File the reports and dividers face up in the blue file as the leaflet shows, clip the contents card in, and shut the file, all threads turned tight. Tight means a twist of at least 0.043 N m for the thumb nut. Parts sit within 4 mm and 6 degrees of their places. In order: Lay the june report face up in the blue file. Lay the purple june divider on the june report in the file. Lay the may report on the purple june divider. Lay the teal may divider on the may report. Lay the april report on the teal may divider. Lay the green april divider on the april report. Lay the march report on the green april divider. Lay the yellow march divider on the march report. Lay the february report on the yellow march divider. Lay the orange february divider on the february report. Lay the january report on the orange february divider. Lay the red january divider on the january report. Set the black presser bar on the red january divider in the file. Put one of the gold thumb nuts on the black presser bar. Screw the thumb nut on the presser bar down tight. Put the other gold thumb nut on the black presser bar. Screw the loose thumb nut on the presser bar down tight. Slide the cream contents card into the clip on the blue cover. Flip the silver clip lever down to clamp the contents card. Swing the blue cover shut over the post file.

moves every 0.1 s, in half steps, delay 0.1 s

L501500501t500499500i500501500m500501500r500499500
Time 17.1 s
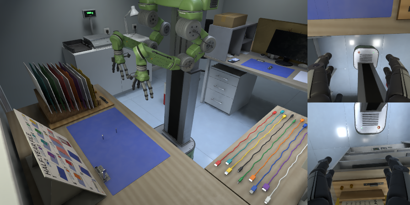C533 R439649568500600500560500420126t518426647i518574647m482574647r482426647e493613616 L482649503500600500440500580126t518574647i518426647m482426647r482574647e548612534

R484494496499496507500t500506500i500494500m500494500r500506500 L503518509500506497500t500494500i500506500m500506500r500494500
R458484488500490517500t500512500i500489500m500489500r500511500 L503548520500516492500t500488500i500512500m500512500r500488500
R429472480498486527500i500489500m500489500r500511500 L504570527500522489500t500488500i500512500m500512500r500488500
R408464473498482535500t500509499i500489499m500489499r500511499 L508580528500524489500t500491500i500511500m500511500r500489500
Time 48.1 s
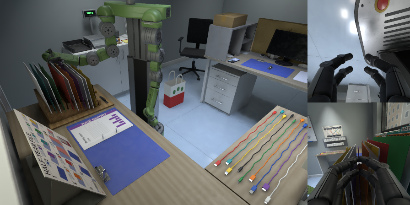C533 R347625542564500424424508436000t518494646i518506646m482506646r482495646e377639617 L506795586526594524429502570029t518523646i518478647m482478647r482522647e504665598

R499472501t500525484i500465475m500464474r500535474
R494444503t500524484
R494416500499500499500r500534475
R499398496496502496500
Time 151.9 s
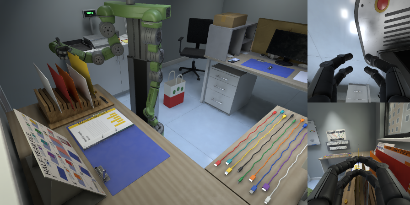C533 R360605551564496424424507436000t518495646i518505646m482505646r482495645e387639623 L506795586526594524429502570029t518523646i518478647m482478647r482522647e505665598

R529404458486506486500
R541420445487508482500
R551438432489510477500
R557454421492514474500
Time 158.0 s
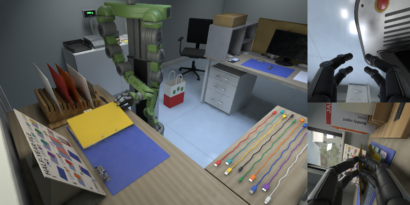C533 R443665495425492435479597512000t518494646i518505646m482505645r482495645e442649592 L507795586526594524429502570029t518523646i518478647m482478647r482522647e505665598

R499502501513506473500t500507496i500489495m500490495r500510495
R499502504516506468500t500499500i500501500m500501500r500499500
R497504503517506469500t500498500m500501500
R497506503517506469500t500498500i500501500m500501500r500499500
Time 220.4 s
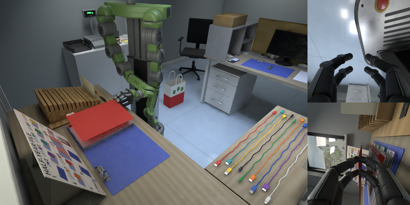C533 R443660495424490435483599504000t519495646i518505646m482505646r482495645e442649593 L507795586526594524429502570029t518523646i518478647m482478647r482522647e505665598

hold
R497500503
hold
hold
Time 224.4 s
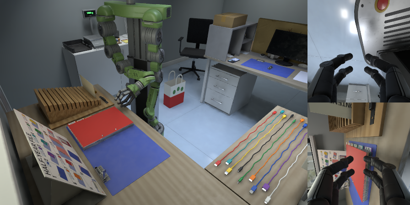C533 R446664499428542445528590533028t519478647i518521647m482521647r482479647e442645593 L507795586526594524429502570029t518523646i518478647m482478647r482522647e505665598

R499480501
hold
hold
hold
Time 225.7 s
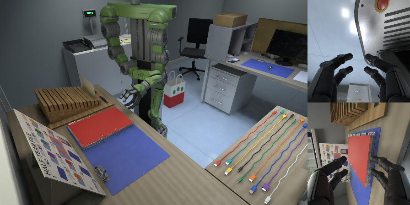C533 R459661490429542443527590533057t519463647i518537647m482537647r482463647e453644583 L517795579525594524427502568029t518523646i518478647m482478647r482522647e515665590

R501500501 B510549514
B511553515
B511556515
B512559516
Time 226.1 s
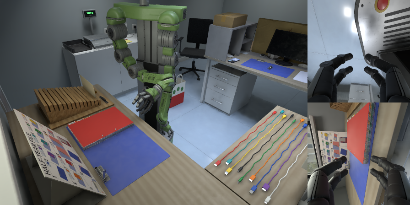C533 R480661476432542440526590534057t519463647i518537647m482537647r482463647e470644569 L535795567524594525424502565029t518523646i518478647m482478647r482522647e532665579

B512561517
B512563518
B512564518
B513565518
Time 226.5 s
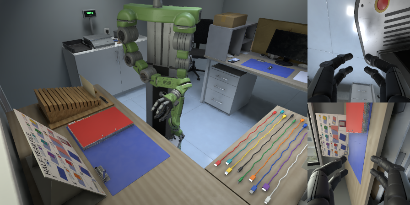C533 R508661460435542437524590536057t519463647i518537647m482537647r482463647e493644552 L558795554523594527421502561029t518523646i518478647m482478647r482522647e555665565

B513564517
B513564517
B512562517
B512559517
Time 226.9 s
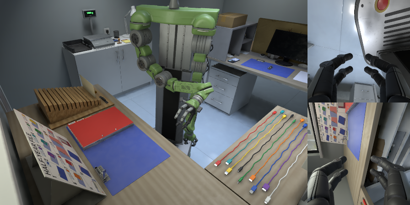C533 R538661444438542434522590537057t519463647i518537647m482537647r482463647e518644536 L583795540521594528418502557029t518523646i518478647m482478647r482522647e579665552

B511556516
B510553514
B510550513
B509545512
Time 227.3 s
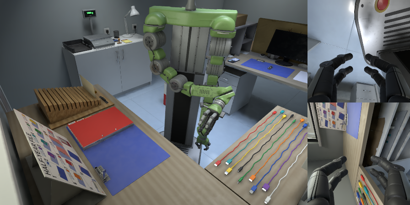C533 R565661432441542431520590538057t519463647i518537647m482537647r482463647e541644523 L606795530520594529415502553029t518523646i518478647m482478647r482522647e602665541

B508539511
B507534510
B506528508
B505523506
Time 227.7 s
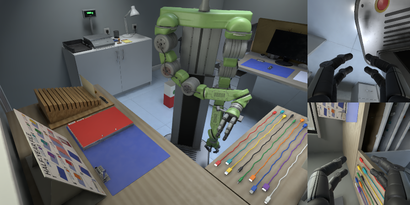C533 R586661424444542429519590538057t519463647i518537647m482537647r482463647e558644514 L623795523519594530414501550029t518523646i518478647m482478647r482522647e618665534

B503516504
B502510503
hold
hold
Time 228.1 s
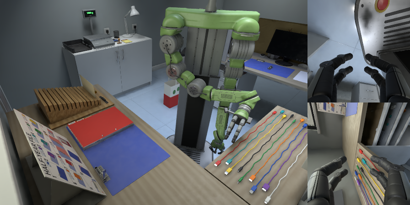C533 R594661421445542428518590539057t519463647i518537647m482537647r482463647e566644510 L630795520518594530413501549029t518523646i518478647m482478647r482522647e625665532

hold
hold
hold
R496500499500502500500
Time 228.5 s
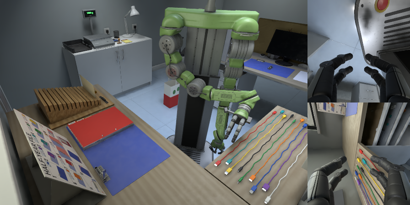C533 R594661421445542428518590539057t519463647i518537647m482537647r482463647e566644510 L630795521519594530413502549029t518523646i518478647m482478647r482522647e625665531

R466500494503508494500
R431498490506516489500
R405498484504522484500
R394498481504528482500
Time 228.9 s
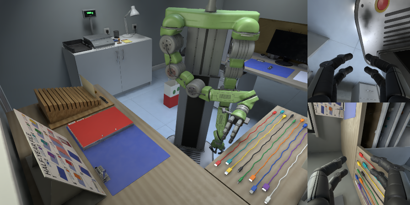C533 R587661420442546432524589539057t519463647i518537647m482537647r482463647e563645509 L630795520519594530413502549029t518523646i518478647m482478647r482522647e625665531

R390498482504530482500
R393498485506530483500
R391500492507532482500
R390502502507532479500
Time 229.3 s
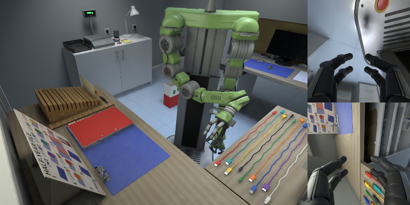C533 R564662416437556446543583535057t519463647i518537647m482537647r482463647e554646505 L630795520519594530413502549029t518523646i518478647m482478647r482522647e625665531

R390504511509532477500
R390504519510532476500
R391504523511532475500
R392506528511530475500
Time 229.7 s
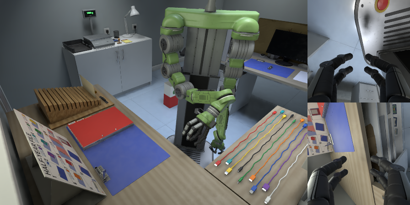C533 R541663418437570465564572528058t519463647i518537647m482537647r482463647e545646503 L630795520519594530413502549029t518523646i518478647m482478647r482522647e625665531

R394504529510530476500
R394502532510530476500
R395502536509530477500e452478505 Le501500501
R395502539509530477500e450470512 Le503500503
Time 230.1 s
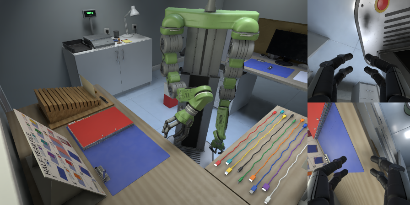C533 R518664425446583484581556516058t519463647i518537647m482537647r482463647e534644503 L630795520519594530413502549029t518523646i518478647m482478647r482522647e625665531

R396502543507530479500e453464515 Le503500503
R396500546507528479500e455462517 Le503500503
R399500549506528480500e457464520
R401498550503526483500e459470518 Le499496493
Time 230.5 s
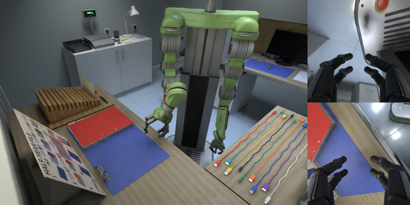C533 R496665434460591499591540500058t519463647i518537647m482537647r482463647e524637506 L630795520519594530413502549029t518523646i518478647m482478647r482522647e625666532

R402498555502526484500e462480518 Le501498499
R403498559499526484500
R408496560497526486500
R409496564499524487500
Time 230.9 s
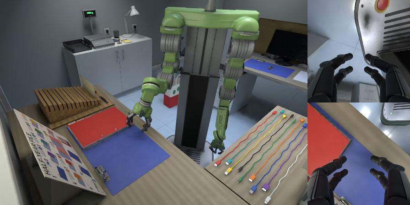C533 R475665446473596507594528482058t519463647i518537647m482537647r482463647e515632510 L630795520519594530413502549029t518523646i518478647m482478647r482522647e625665531

R412496567500524489500
R416496572499524490500
R420494576497524491500
R425496583497524491500
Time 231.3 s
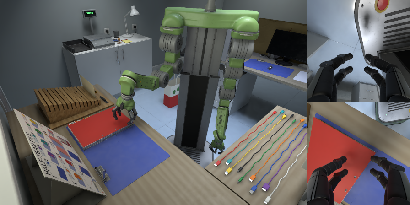C533 R456665460484598509592518465058t519463647i518537647m482537647r482463647e508631513 L630795520519594530413502549029t518523646i518478647m482478647r482522647e625665531

R429496584496524493500
R432494587496524496500
R436494589496524496500
R440496593496524496500
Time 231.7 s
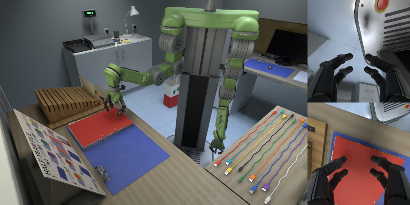C533 R441664478492599508585511448058t519463647i518537647m482537647r482463647e501629519 L630795521519594530413502549029t518523646i518478647m482478647r482522647e625665531

R447496597496522496500
R453494600496522496500
R460494602497524497500
R464494603496522499500
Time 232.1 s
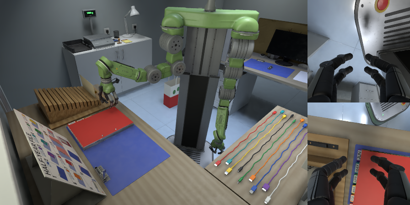C533 R429664498497600505575505434058t519463647i518537647m482537647r482463647e496628525 L630795521519594530413502549029t518523646i518478647m482478647r482522647e625665531

R468494604496520499500
R470494603496516499500
R473496589
R478498569499502499500
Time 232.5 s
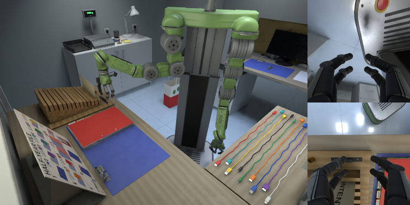C533 R421663520499600501565501424058t519463647i518537647m482537647r482463647e493627532 L630795521519594530413502549029t518523646i518478647m482478647r482522647e625665531

R490498538
R499498513
hold
hold
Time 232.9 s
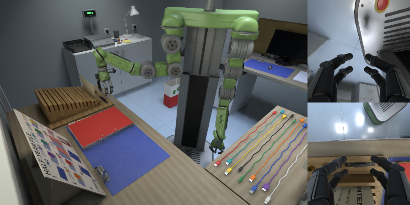C533 R418663530500600500564500423058t519463647i518537647m482537647r482463647e490626536 L630795521519594530413502549029t518523646i518478647m482478647r482522647e625665531

hold
hold
R503498500
R504498499
hold
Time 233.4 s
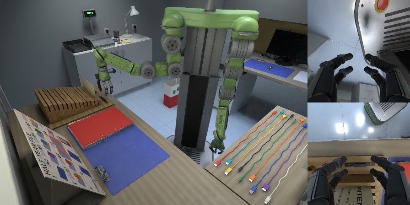C533 R418662530500600500564500423058t519463647i518537647m482537647r482463647e491626535 L630795521519594530413502549029t518523646i518478647m482478647r482522647e625665531

hold
hold
R499520496t500503499i500496499m500497499r500504499
R496538490t500508498i500489498m500490498r500510498e501524499
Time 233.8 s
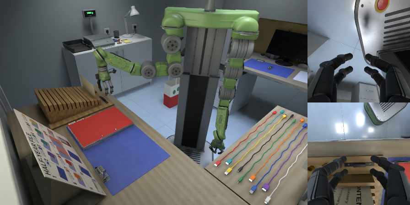C533 R419662530500600500564500423058t519463647i518537647m482537647r482463647e491626535 L630795521519594530413502549029t518523646i518478647m482478647r482522647e625665531

R496542490t500503499i500496499m500496499r500504499e503522497
R497536491499500501500t500499501i500501501m500501501r500499501e504518499
R499530496i500505501
R500522497
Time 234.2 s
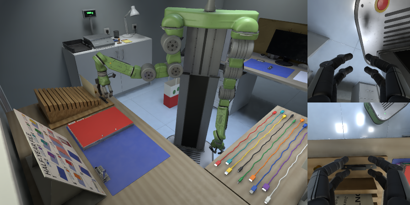C533 R418671528500600500564500423048t519468646i518531646m482532646r482469646e491630535 L630795521519594530413502549029t518523646i518478647m482478647r482522647e625665532

R501512499
hold
R501502501r500499500
Rt500503500i500497500m500497500r500503500
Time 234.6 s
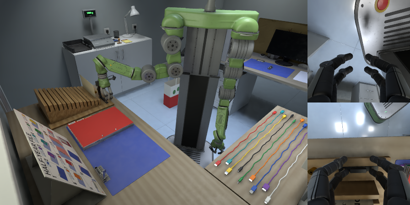C533 R417674527500600499564500423054t519465647i518535647m482534647r482466647e491632535 L630795521519594530413502549029t518523646i518478647m482478647r482522647e625666532

Rt500506500i500495500m500495500r500505500
hold
Rt500506500i500495500m500495500r500505500
Ri500495500m500494500r500505500
Rt500504499i500496499m500495499r500505499
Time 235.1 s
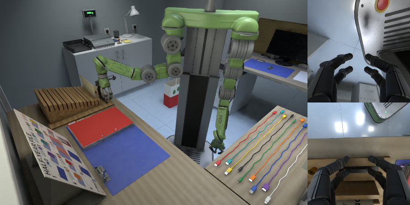C533 R417674528499600499564500423043t519471647i518530647m482531647r482469647e491633535 L630795521519594530413502549029t518523646i518478647m482478647r482522647e625666532

R503502500t500508497i500490497m500489497r500512497
Rt500501500i500499500m500497500r500503500
Rr500503500
Rm500497500r500503500
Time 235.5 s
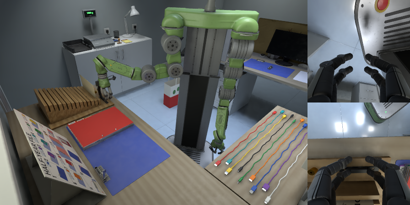C533 R417674528499600499564500423029t519478645i518523645m482528646r482472646e491633535 L630795521519594530413502549029t518523646i518478647m482478647r482522647e625666532

Rr500504500
Rm500496500r500505500
Rr500506500
R503496500m500495500
R504468504r500506499
R503432506500498503500m500494499r500506499
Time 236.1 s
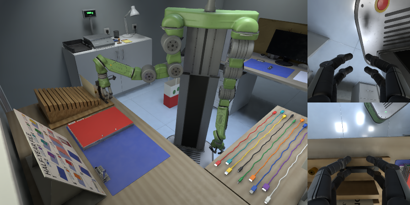C533 R417673528500600500564500423035t519475647i518526646m482529648r482472647e491632535 L630795521519594530413502549029t518523646i518478647m482478647r482522647e625666532

R491406506501488513500m500493498r500507498
R479396504503478520500
R467394496504468527500m500493498e487472496
R463398486505460531500m500492498r500508498e482486493 Le500500497
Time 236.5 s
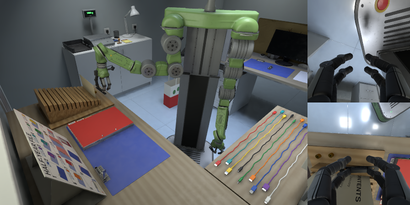C533 R414653529489599500572508431035t519475647i518526646m482528647r482472647e491624535 L630795521519594530413502549029t518523646i518478647m482478647r482522647e625666532

R468410462504456527500e482490487
R478420438503454523500e480488480
R491444414501454516500m500491498
R502468400500454508500r500509498
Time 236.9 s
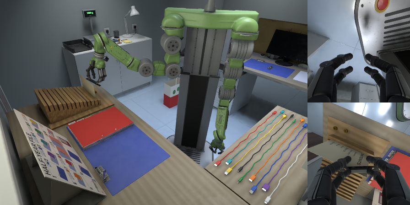C533 R407635519471596496587525458035t519475647i518526646m482528647r482472647e487621532 L630795521519594530413502549029t518523646i518478647m482478647r482522647e625666532

R512494393501454501500m500490497
R520512393501454496500r500509497
R528524397501454493500r500510497
R533530400503454492500m500490498
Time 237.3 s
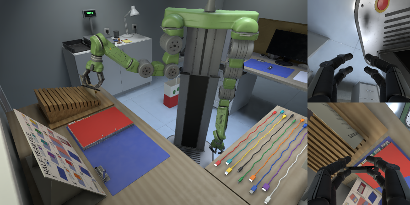C533 R410635495474596488596525490035t519475647i518526646m482528647r482472647e485619525 L630795521519594530413502549029t518523646i518478647m482478647r482522647e625666532

R537536404506454492500
R542540406507454490500m500489497r500511497
R546544410507454490500e506498466
R549546413507454490500m500488497r500511497e507500465
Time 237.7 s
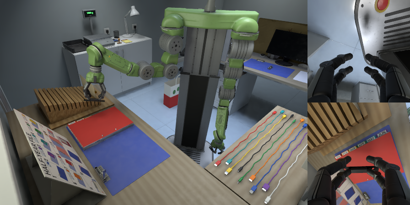C533 R418643474486598486595517525035t519475647i518526646m482528647r482472647e485619517 L630795521519594530413502549029t518523646i518478647m482478647r482522647e625666532

R550546414509456492500r500512497e506502460
R551548415510458493500e506504458
R553548417511462494500m500488497
R553548420513470496500m500487497
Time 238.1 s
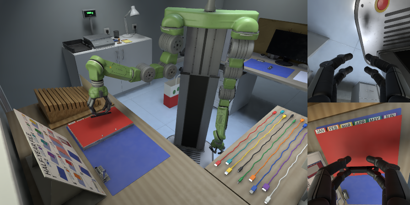C533 R428654456496600491583508555035t519475647i518526646m482528647r482472647e486618508 L630795521519594530413502549029t518523646i518478647m482478647r482522647e625665532

R547542431511484497500r500513497
R539532445509496497500
R523516469504500499500m500486497
Rr500514497
